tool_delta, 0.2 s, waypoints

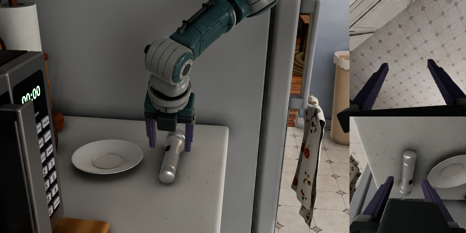R -9 372 724, 0 86 50, -99 -7 12, 57. L 255 338 367, 0 100 0, 62 0 79, 80. Camera 452, 0 40 92, 100 0 0

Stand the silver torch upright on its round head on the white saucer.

R500500515500500500487
